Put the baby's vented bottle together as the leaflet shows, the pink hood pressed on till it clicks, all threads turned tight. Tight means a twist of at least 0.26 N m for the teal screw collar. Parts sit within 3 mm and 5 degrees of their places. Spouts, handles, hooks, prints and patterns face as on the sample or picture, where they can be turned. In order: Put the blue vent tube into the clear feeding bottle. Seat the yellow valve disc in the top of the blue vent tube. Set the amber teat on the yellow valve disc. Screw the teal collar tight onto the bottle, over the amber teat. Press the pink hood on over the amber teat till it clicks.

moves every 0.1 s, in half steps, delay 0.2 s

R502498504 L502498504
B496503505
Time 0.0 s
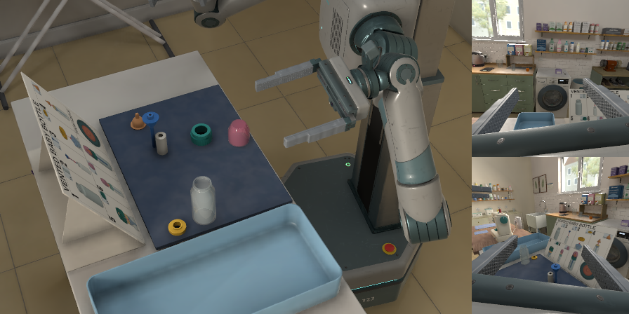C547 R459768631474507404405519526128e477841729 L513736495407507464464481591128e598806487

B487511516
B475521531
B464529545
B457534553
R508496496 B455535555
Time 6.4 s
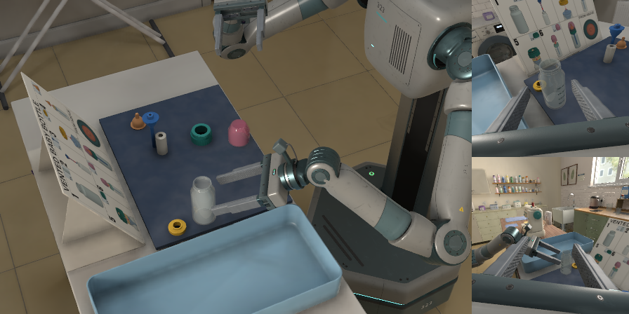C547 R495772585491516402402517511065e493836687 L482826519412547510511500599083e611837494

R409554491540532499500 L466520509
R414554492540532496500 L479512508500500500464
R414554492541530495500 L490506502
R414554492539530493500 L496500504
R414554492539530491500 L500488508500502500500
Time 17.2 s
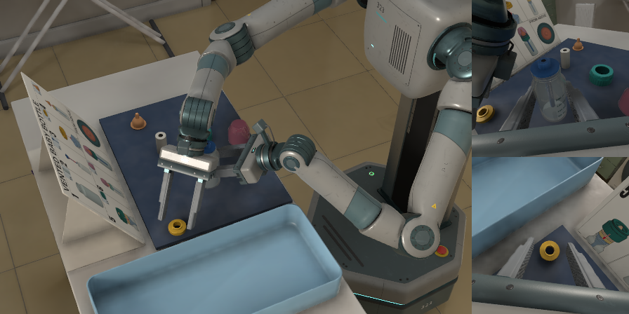C547 R460841511479582447407500537064e495798628 L476831551418547533537500593056e600840501

hold
hold
hold
R501498501499500501469
hold
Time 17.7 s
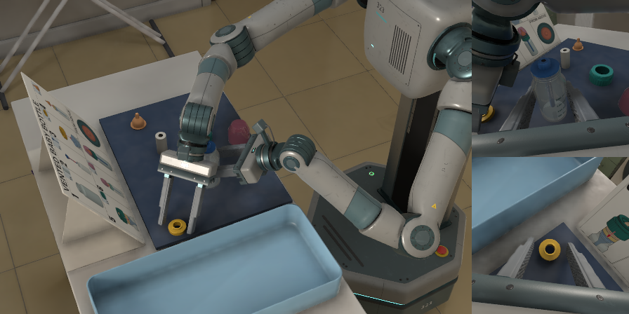C547 R460844511479582447407500537064e496799628 L476831551418547533537500593056e600840501

hold
hold
R502484504500502500500
R502458507499504499500
R506422517499506499500
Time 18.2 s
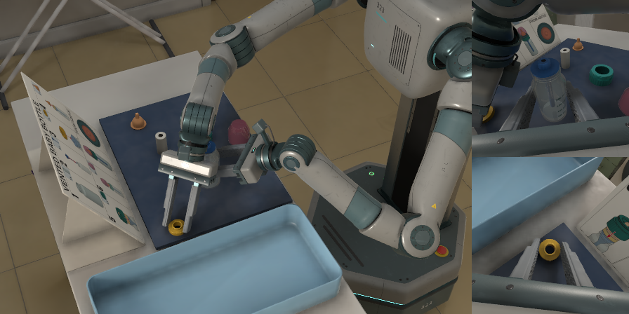C547 R460844510478582447407500537042e496800628 L476831551418547533537500593056e600840501

R513394529500510500500
R522380546500514500500
R530380562500516500500
R534388580501518499500e469462550
R542398592501518499500
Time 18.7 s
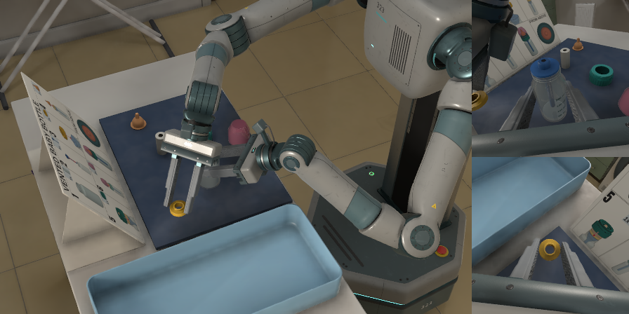C547 R463825516474581448410500544042e491791633 L476831551418546533537500593056e600840501

R546410602501518499500
R552422610501518499500
R552438613501518499500
R552458610501516499500
R543486594501512499500
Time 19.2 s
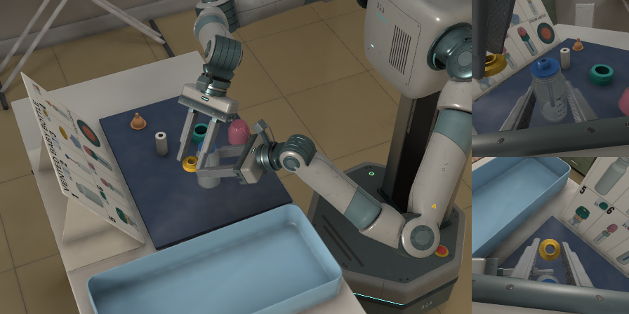C547 R472807536468581452416500555042e484785646 L476831551418547533537500593056e600840501

R531512566501508499500
R518524539
R509522520
hold
hold
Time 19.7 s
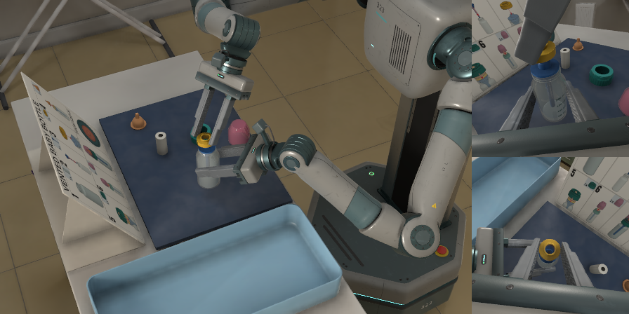C547 R477808548466582454420500560042e482787654 L476831551418547533537500593056e600840501

hold
hold
R501502501
R501504501
R501508501
R501510501
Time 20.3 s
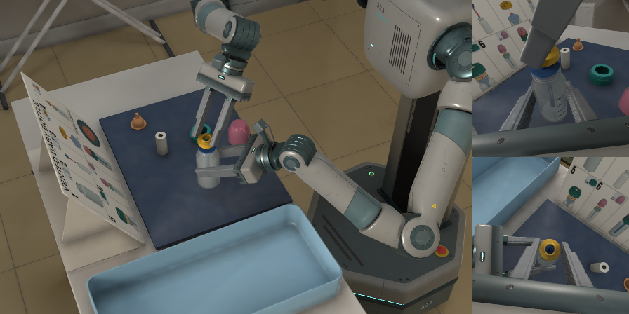C547 R478809549466582454420500560042e482788655 L476831551418547533537500593056e600840501

R501516501
R501522501
R501530501
R501532501
R501528501
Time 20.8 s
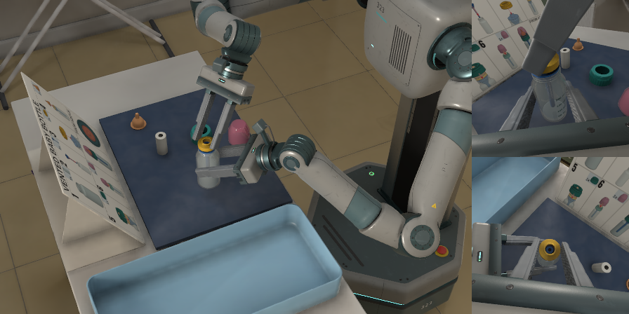C547 R478812548466582454420500560042e482790655 L476831551418547533537500593056e600840501

hold
hold
L500504503500500500500
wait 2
R501514501
R501502501504502496516
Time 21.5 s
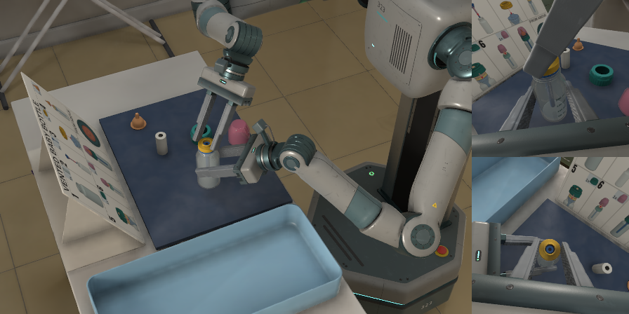C547 R478812548464580452420500560042e482791656 L476831551418547532537500593056e600840502

R501500501
hold
R502488504500500500500
R502490504
R500472503
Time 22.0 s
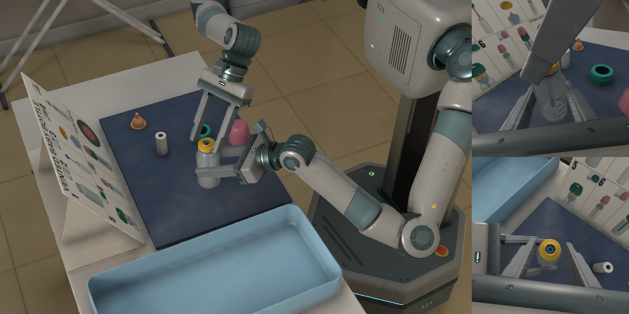C547 R478812548465582454420500560058e482790655 L476831551418547533537500593056e600841501

R497450506500502500500
R484440520500504500500
R467448540500506500500
R441472565500508500500
R423496587500510500500
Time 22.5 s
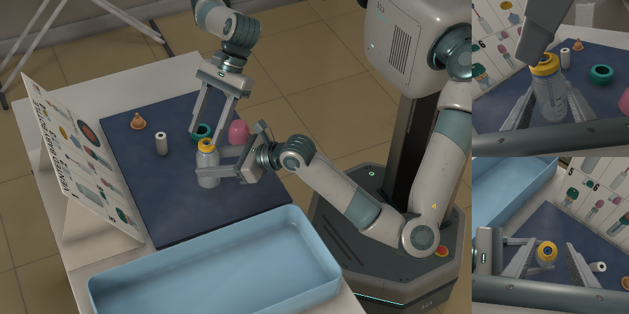C547 R476804550465582455421500562058e481785656 L476831551418547533537500593056e600840501

R412518598500512500500
R408530603500514500500
R408540603500514500500
R409546601500514500500
R410552600500514500500
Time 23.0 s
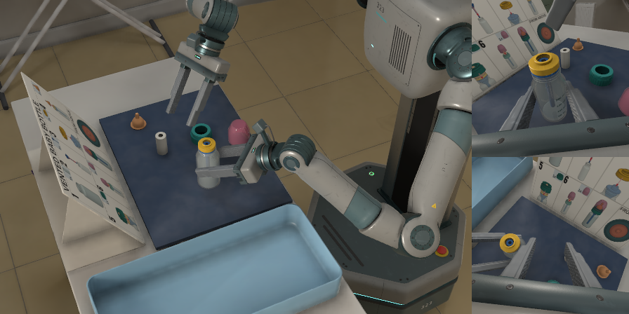C547 R461806566462582457426500567058e478787669 L476831551418547533537500593056e600840501

R412554598500516500500
R413558597500516500500
R413560594500514500500
R417562590500512500500
R427558582500510500500
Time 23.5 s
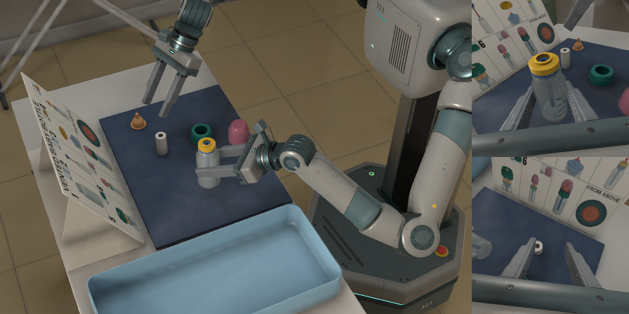C547 R443817586458582461433500574058e478793688 L476831551418547533537500593056e600840501

R441552568501510501500
R456544552
R474528530
L501504501
hold
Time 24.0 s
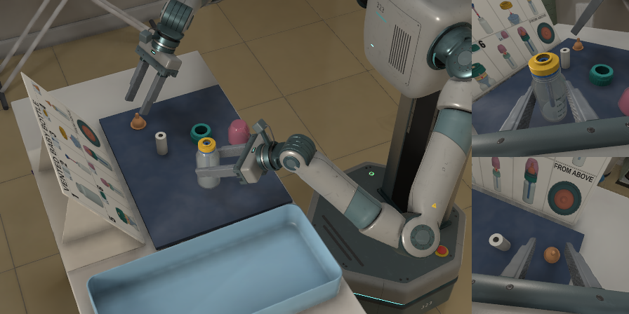C547 R429829601455582465438500578058e480800702 L476831551418547533537500593056e600840501

hold
hold
R501522501
R500544500
R500564500
R499564501
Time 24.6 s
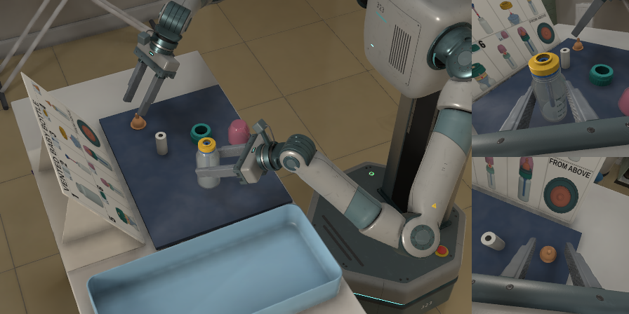C547 R428832601455582465438500579058e480801703 L476831551418547533537500593056e600840501

R500554500
R501540501
R501524501
R501512501
hold
